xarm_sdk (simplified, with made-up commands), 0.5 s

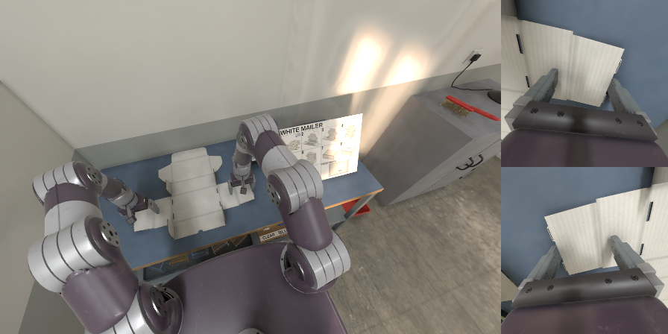R 474 -126 23, 1 5 -100, 2 100 5, 94. L 483 316 24, 2 -4 -100, 2 100 -4, 94. Base. Head -18 53. Camera 15 -22 827, 57 -19 -80, -31 -95 0
right.set_servo_cartesian([474.1, -125.5, 22.9, 177.4, 0.5, 178.7])
right.set_gripper_position(850)
left.set_servo_cartesian([483.0, 315.8, 24.5, -177.4, 0.9, 179.2])
left.set_gripper_position(850)
base.move(0.0, 0.0, 0.0)
head.move(-17.9, 53.1)

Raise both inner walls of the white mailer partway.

right.set_servo_cartesian([474.8, -124.9, 16.5, 176.8, 0.5, 178.6])
left.set_servo_cartesian([482.2, 315.4, 17.0, -177.2, 0.8, 179.2])
base.move(0.0, 0.1, 0.0)
